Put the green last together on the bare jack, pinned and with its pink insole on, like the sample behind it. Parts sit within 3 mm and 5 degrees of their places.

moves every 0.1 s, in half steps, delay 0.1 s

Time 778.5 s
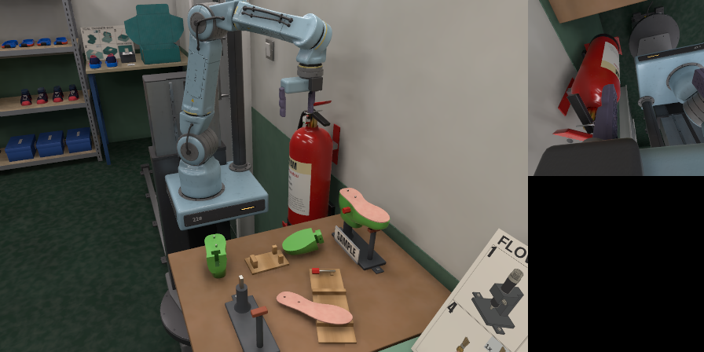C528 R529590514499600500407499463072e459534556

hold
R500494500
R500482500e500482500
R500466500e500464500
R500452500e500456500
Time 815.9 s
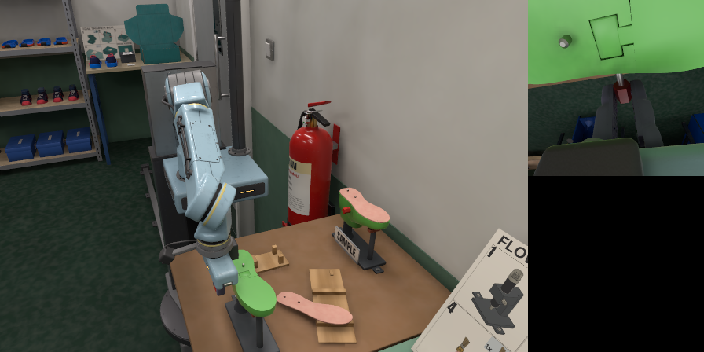C528 R475646404499600502539502408014e456565477

R512500502
R512500502500496500500
R509500504
R509500504
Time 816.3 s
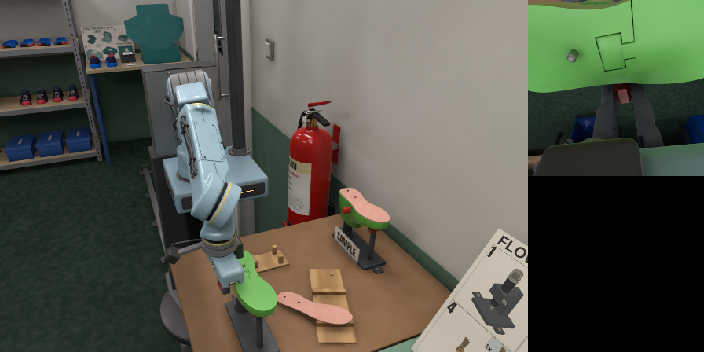C528 R477646405499600502542502409014e457565477

R509500504
R511500504
R511498506
R511500506
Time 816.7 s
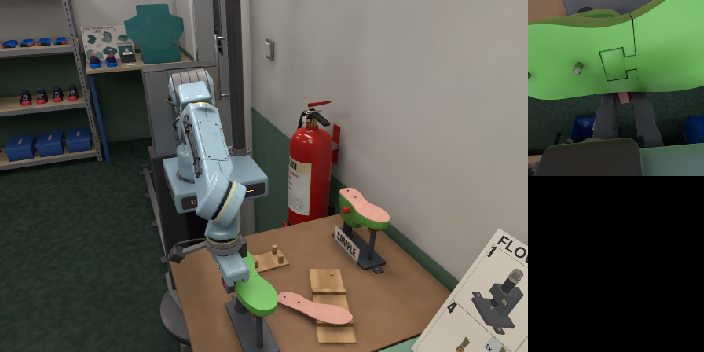C528 R479646406499600502542502409014e458565478

R509500504
hold
R507500503
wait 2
R503500505502504498500
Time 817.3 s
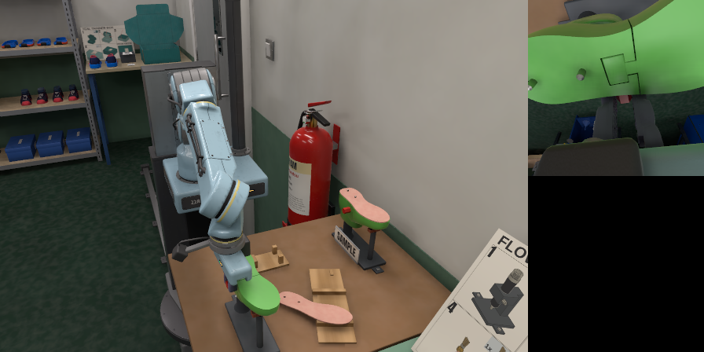C528 R480646406498600502542502409014e458564478

R499500504500508498500
R495500503500510500500
R493498503500510500500
hold
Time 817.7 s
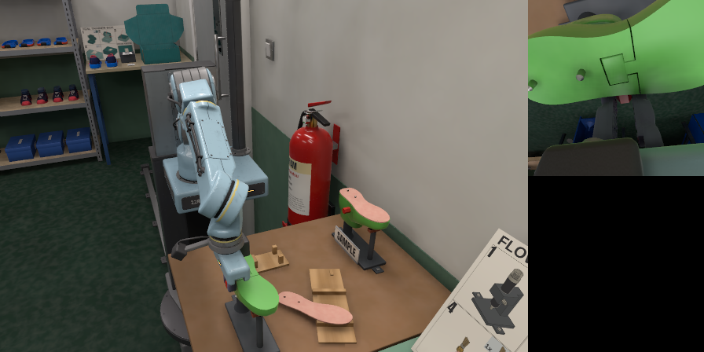C528 R480646407499600502538502407014e458564478

hold
hold
R498500500500500500511
hold
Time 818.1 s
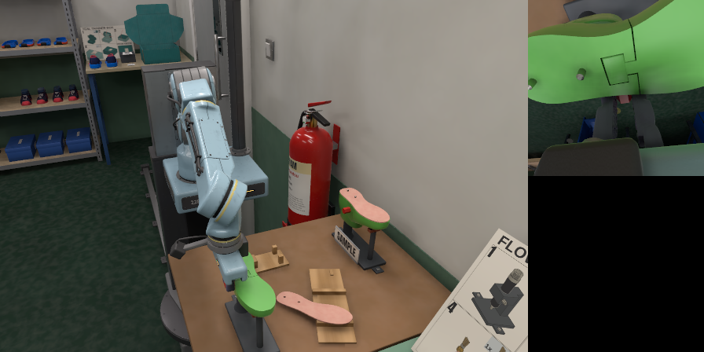C528 R479646407499600502535502406014e458564479

hold
hold
hold
R499494504
R497486506
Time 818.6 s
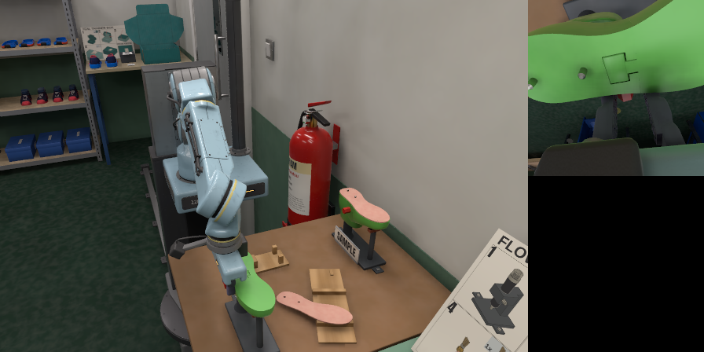C528 R479646407499600502535502406026e458564479

R491468502
R490450498500502500540
R501446506500508502540
R515454519498516502540
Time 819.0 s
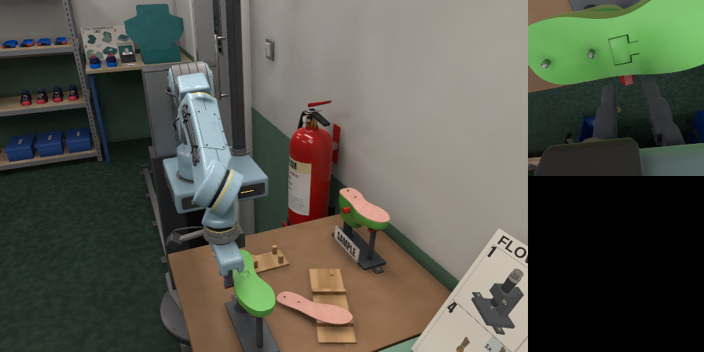C528 R477639407499600502535502406027e457560481

R532474533497526504535
R543488539497532504500
R549496542495534503500
R549496544495534503500
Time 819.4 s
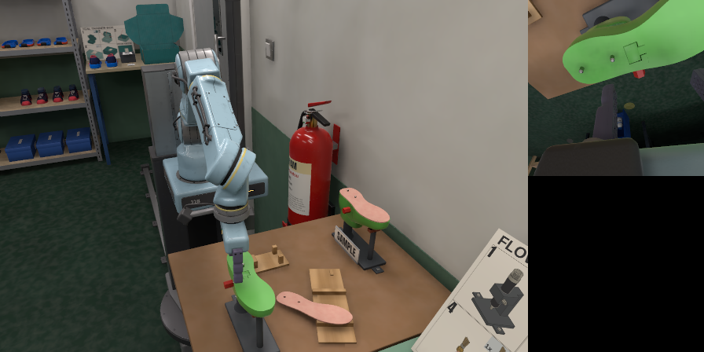C528 R484633414497600500517501401072e461554487

R550496546495536503500
R550498544495534503500
R550498544495534503500
R549506544494534501500
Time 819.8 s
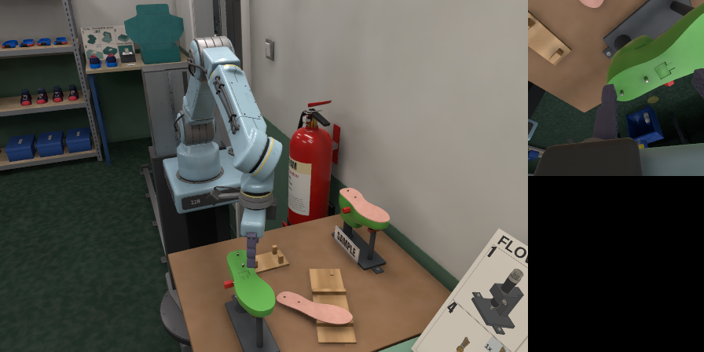C528 R494632423494600497491496400072e469548494

R549522544494536501500
R549540544496534501500
R545564539496530501500
R537580532496526501500
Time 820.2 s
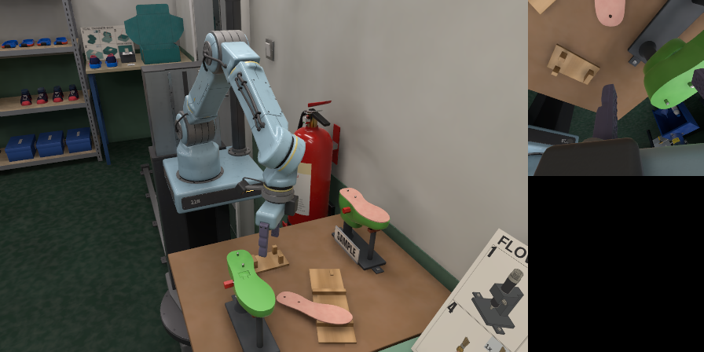C528 R505636433492600494465492407072e478546500

R530592526496522501500
R521590518496516501500
R514576513498510500500
R510558510498506500500
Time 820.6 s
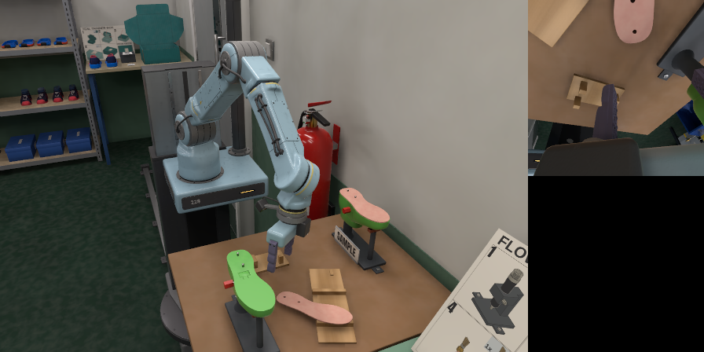C528 R511655439490599492450488414072e487553499

R505532505
hold
R500498500
hold
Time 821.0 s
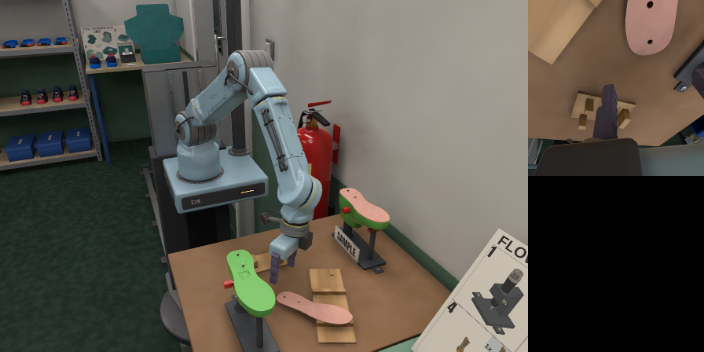C528 R513663440490599492448488415072e490557498

R503504496500500500489
R508524479
R515546464498502502500
R515552462496502501500
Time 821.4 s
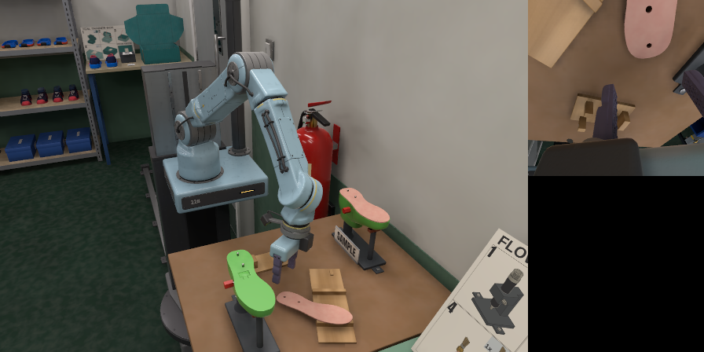C528 R514665438490599492448488415060e491559496

R514542472
R505532483498500500500
R500526492
R497514493
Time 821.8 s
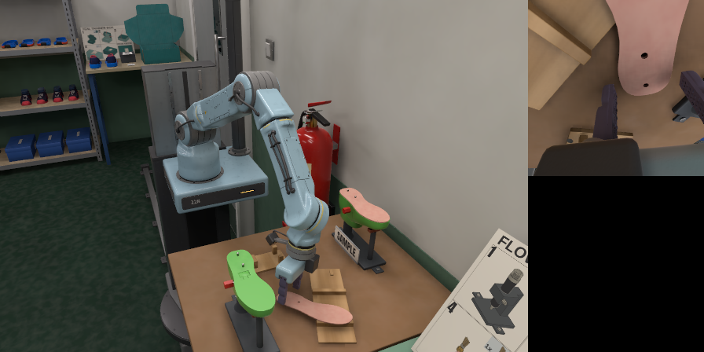C528 R516674432489599490447486416061e494569491

R497504493
hold
hold
R498500500500500500460
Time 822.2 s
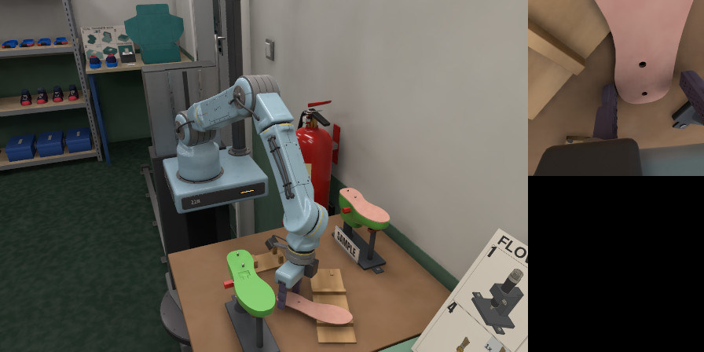C528 R516676431489599490448486416061e494571490

R498500500500500500460
R500500500500500500460
R500500500500500500490
R500500500500500500490
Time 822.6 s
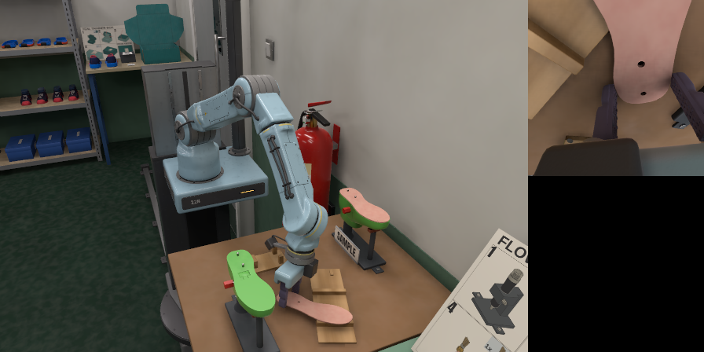C528 R516676431489599490448486416052e494571490

R500500500500500500490
hold
hold
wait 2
R500472500
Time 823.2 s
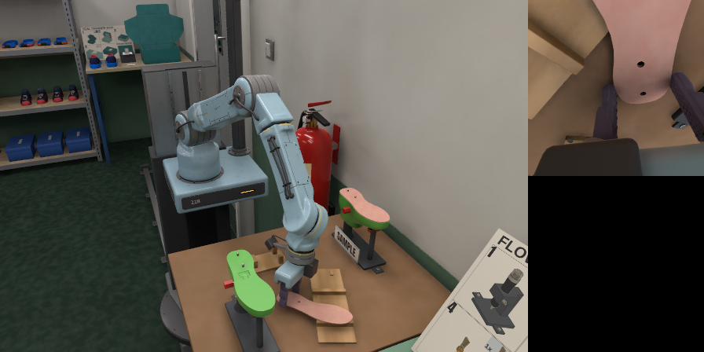C528 R516676431489599490448486416051e494571490

R498442500e496464522
R492418498500506500500e487454524
R489412496502510498500e478454520
R481402492505514497500
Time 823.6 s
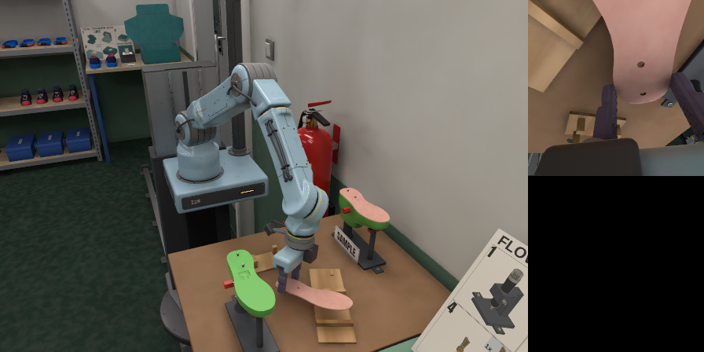C528 R515663431489599490445486418051e493564494

R479398494505516497500
R475396491506518499500
R470398488506522499500
R464426487509528498500
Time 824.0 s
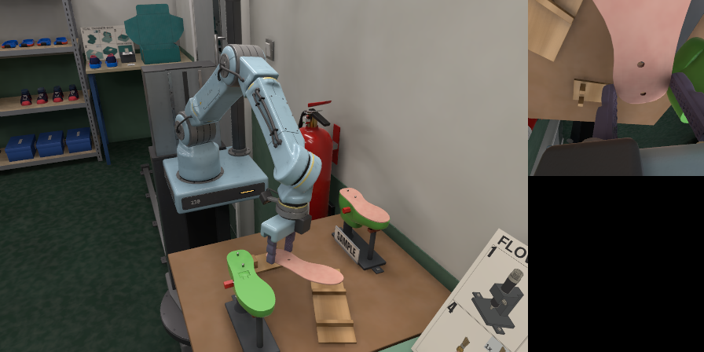C528 R510640429490599495434490425051e486554498

R456454485511532498500
R452480483511534498500
R452496483511536498500
R452504483510536500500
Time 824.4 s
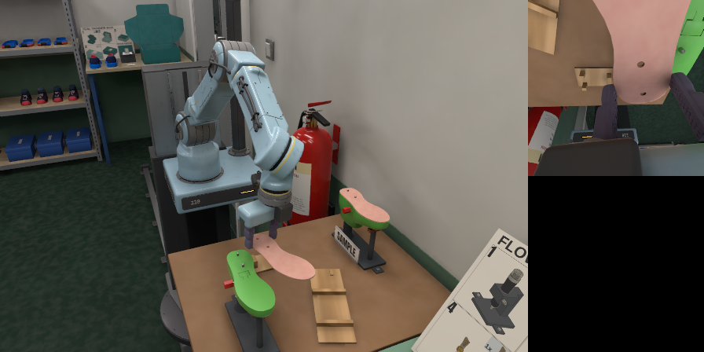C528 R500631426491600504418495443051e481552497

R454506483510532500500
R466518487508524502500
R477528492506518501500
R491520496
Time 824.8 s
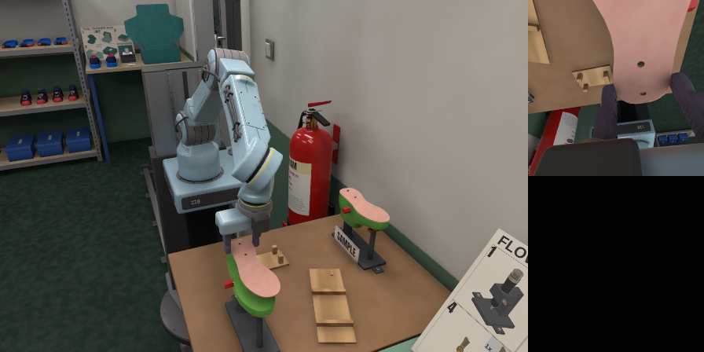C528 R491634422493599513407498462051e477555491

hold
hold
hold
hold
R500504498
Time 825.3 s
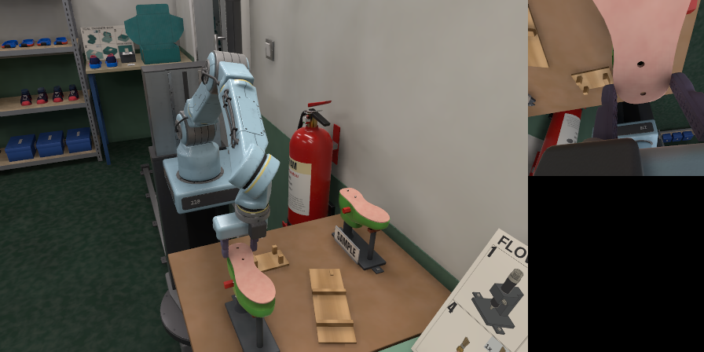C528 R491636422493599514407499464051e477557490

R500508498
R498510498
R498508500
R500508500
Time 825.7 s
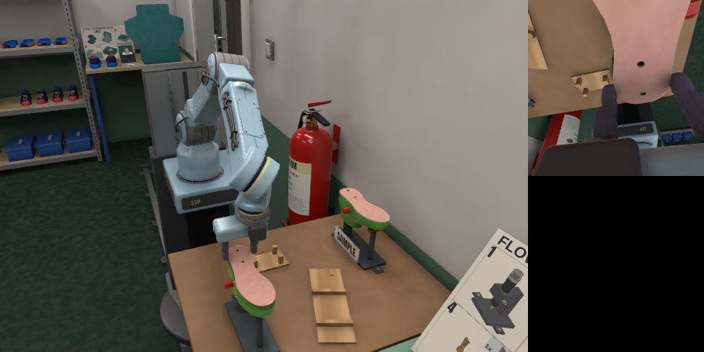C528 R491638422493599514407499464051e477558489

R500508500
R500508502
R500508502
R500508500
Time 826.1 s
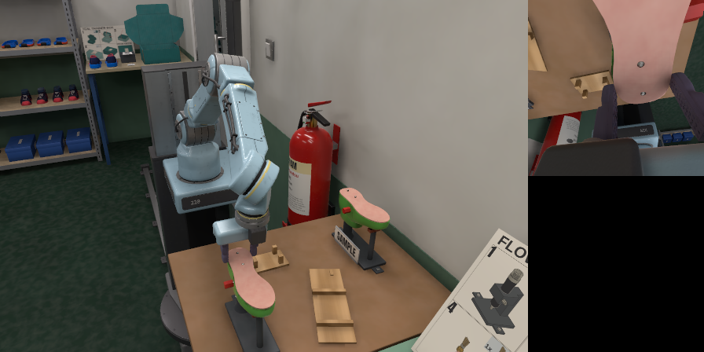C528 R490639422493599513407499464051e477558489

R500508500
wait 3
R500500500
hold
hold
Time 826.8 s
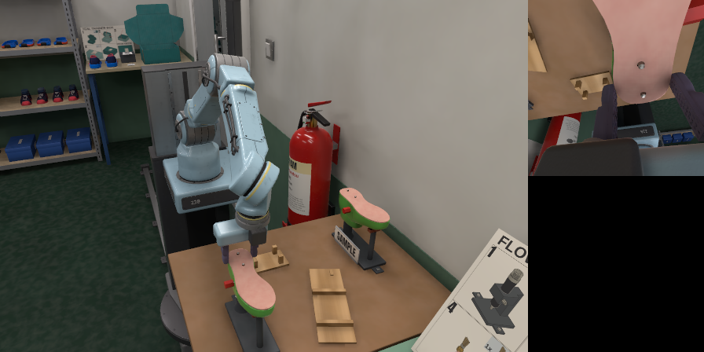C528 R491640422493599513407499464051e477558489

hold
R500500500500500500511
hold
hold
hold
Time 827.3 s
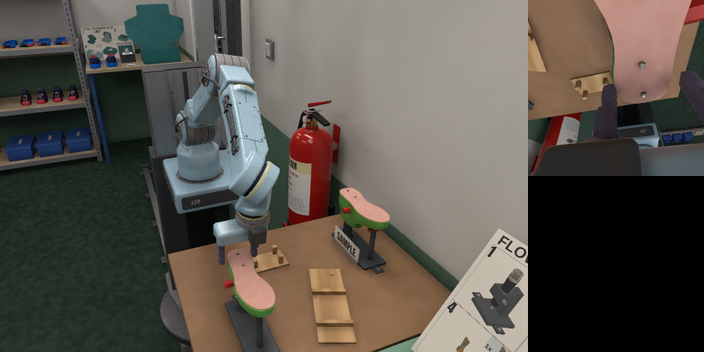C528 R491640422493599513407498464063e477558489

hold
R504498501
R506488499
R503466494
R494450480498500500509
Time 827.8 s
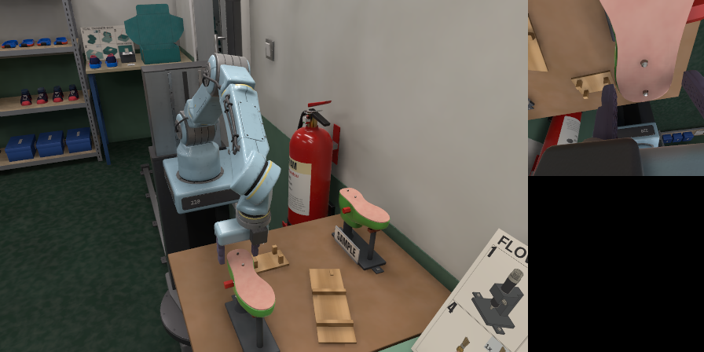C528 R491639422493599514407499464063e477558489

R476448455493500497500
R462452436489500494500
R453456428487500493500
R456462432487500493500
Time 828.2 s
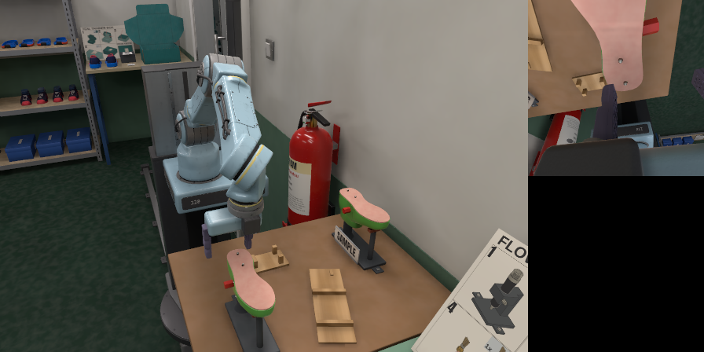C528 R487628413495600509407499464072e473559487

R464470444489500494500
R475480461491500496500
R489492482
hold
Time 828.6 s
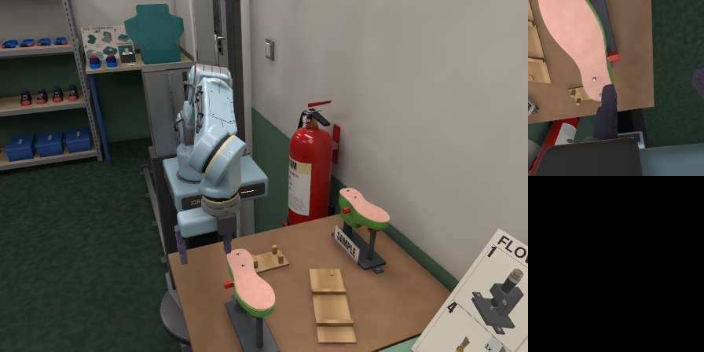C528 R479621401499600501407500464072e467563481

R500500500
hold
hold
hold
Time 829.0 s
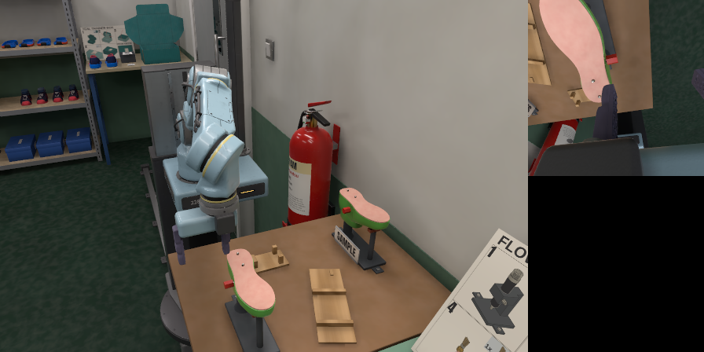C528 R479621401500600500407499464072e467563481

hold
hold
hold
hold
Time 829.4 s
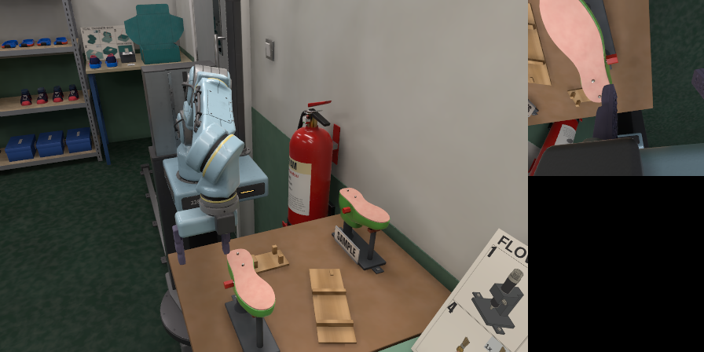C528 R479621401499600500407499464072e467563481

done
